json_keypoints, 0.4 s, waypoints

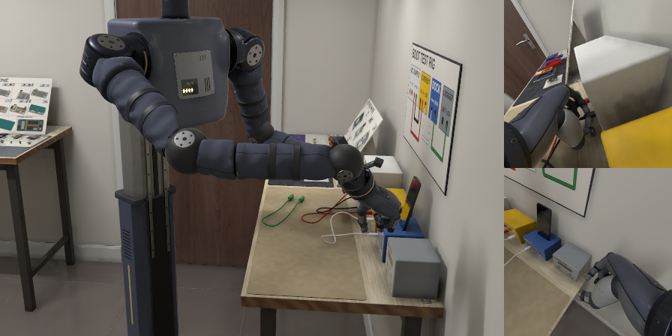R 624 65 199, -29 23 -93, 65 76 -2, 11, tips 15 29 124, 15 66 126, 6 43 74, -10 40 66, -22 39 60. L 288 585 30, 15 37 -92, 64 -74 -19, 1, tips 17 -34 107, 19 -56 108, 6 -45 63, -10 -43 56, -22 -42 51. Base. Camera 1165 -929 685, -64 70 -30, 74 67 1
{"right": {"points": [658.8, 37.4, 310.4, 613.8, 53.0, 199.2, 633.8, 76.5, 198.7], "thumb": [15.0, 28.7, 124.5], "index": [15.1, 65.6, 125.9], "middle": [5.8, 43.5, 73.8], "ring": [-10.1, 39.9, 65.9], "little": [-21.7, 38.9, 59.6]}, "left": {"points": [270.5, 541.4, 140.2, 295.2, 577.3, 27.9, 281.5, 593.3, 32.0], "thumb": [17.0, -34.0, 106.7], "index": [18.7, -55.6, 108.3], "middle": [6.2, -45.4, 63.2], "ring": [-10.1, -43.1, 56.0], "little": [-22.3, -41.9, 51.4]}, "base": [0.0, 0.0, 0.000]}

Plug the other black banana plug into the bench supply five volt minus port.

{"right": {"points": [658.8, 37.5, 310.6, 613.8, 53.1, 199.3, 633.7, 76.4, 198.8], "thumb": [14.6, 28.1, 124.7], "index": [14.9, 65.3, 125.8], "middle": [5.7, 43.7, 73.9], "ring": [-10.2, 40.0, 65.9], "little": [-21.4, 38.8, 59.7]}, "left": {"points": [269.9, 541.6, 140.0, 296.7, 575.2, 27.1, 278.9, 595.8, 32.5], "thumb": [16.8, -29.1, 106.0], "index": [17.6, -60.4, 107.7], "middle": [6.3, -45.4, 63.4], "ring": [-10.6, -42.9, 56.1], "little": [-21.9, -41.9, 51.7]}}
